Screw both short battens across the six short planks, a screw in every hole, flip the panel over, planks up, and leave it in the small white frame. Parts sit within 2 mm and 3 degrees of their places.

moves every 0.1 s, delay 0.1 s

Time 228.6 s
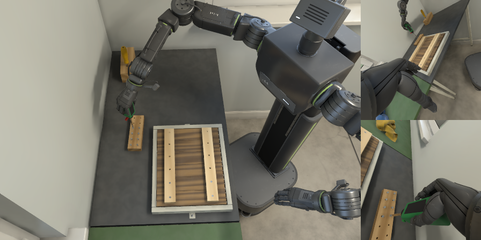C557 R442755427486599508445499417037t507503604i519550607m502553609r487554604l471546593e499690503 L589746328500600500588500453080t513510603i518411604m503410605r489410602l476412586e680709335

R502504501
R501505501
R501507501
R500507501
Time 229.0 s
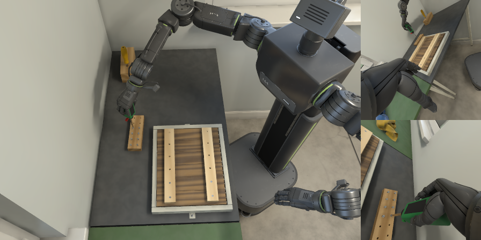C557 R442757427486599508445499417037t507503604i519550607m502553609r487554604l471546593e499690503 L590746328500600500588500453080t513510603i518411604m503410605r489410602l476412586e680709335

R500506501
hold
hold
R500503502
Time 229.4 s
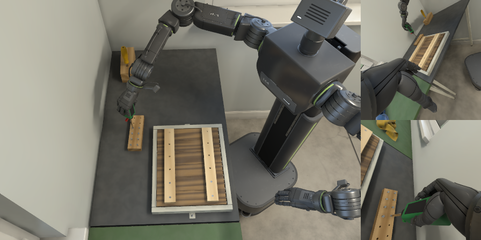C557 R442757426486599508445499417037t506502604i519550607m502553609r487554604l471546593e499691503 L590746328500600500588500453080t513510603i518411604m503410605r489410602l476412586e680709334

R500500502
R500496502
R500491502
R501483501
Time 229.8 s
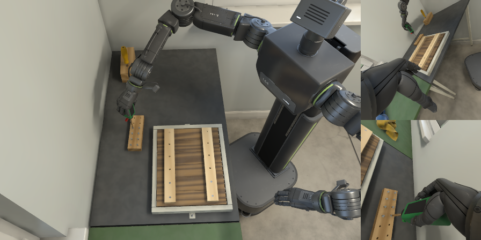C557 R442757427486599508445499417037t507502604i519550607m502553609r487554604l471546593e499691503 L589746327500600500588500453080t513510603i518411604m503410605r489410602l476412586e680709334

R502473501
R502464501
R503460499e503483501
R509462491e502483497
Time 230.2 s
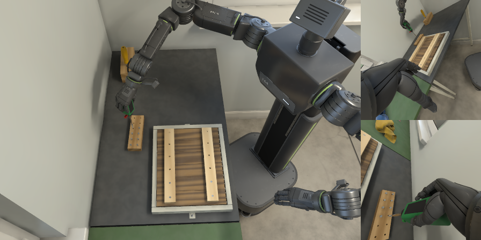C557 R442749427486599508445499417037t507502604i519550607m502553609r487554604l471546593e500689504 L589746328500600500588500453080t513510603i518411604m503410605r489410602l476412586e680709335

R517468480e500483491
R529479466e497485482
R539488453e495486473
R546494444e494486465
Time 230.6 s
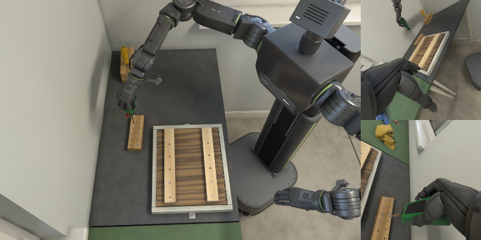C557 R447740420486599508445499417037t507502604i519550607m502553609r487554604l471546593e500684503 L589746328500600500588500453080t513510603i518411604m503410605r489410602l476412586e680709335

R550498441e494487458
R551498440
R551499440500500500500
R551499440
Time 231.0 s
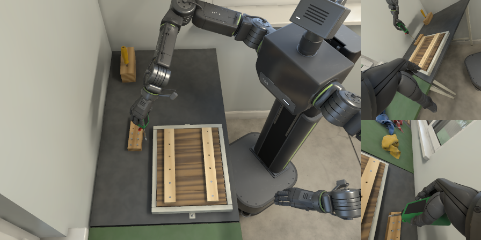C557 R462740402486599508445499417037t507502604i519550607m502553609r487554604l471546593e498680491 L589746327500600500588500453080t513510603i518411604m503410605r489410602l476412586e680709335

R551499440e501493443
R550499441e505492440
R547499444
R539503455
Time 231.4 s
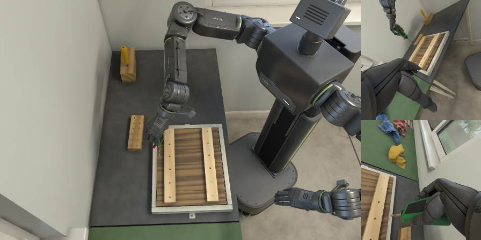C557 R478740383486599509444500417037t507502604i519550607m502553609r487554604l471546593e498677474 L589746327500600500588500453080t513510603i518411604m503410605r489410602l476412586e680709335

R529507468
R516507483
R508504493
hold
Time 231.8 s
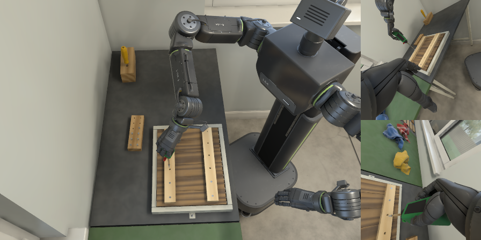C557 R486742372486599508444500417037t507502604i519550607m502553609r487554604l471546593e500678461 L589746327500600500588500453080t513510603i518411604m503410605r489410602l476412586e680709335

hold
hold
hold
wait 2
R500499503
